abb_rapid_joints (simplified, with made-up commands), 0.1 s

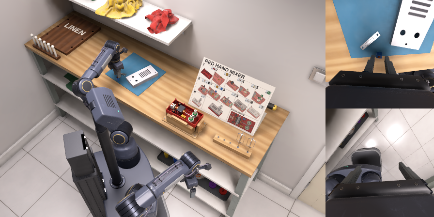R joints -41 -12 -21 108 -23 91 22, 295 -241 68, 0 0 -100, -1 -100 0, 110. L joints -24 -27 -62 81 -39 96 -25, 130 592 61, 0 0 -100, 38 -92 0, 28. Torso joints 298. Base. Camera 17 -838 1484, 17 60 -79, 95 -30 -2
T_ROB_R: MoveAbsJ [-41.1,-12.3,-20.7,107.6,-22.8,91.4,22.5], v10, fine, tool0;
T_ROB_R: g_MoveTo 110.0;
T_ROB_L: MoveAbsJ [-23.7,-26.7,-61.6,81.0,-39.2,96.1,-25.1], v10, fine, tool0;
T_ROB_L: g_MoveTo 28.0;
Set_torso [297.7];
Set_base [0.0,0.0,0.0];

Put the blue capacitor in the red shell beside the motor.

T_ROB_L: MoveAbsJ [-24.4,-26.9,-62.6,81.5,-39.4,95.3,-25.6], v40, fine, tool0;
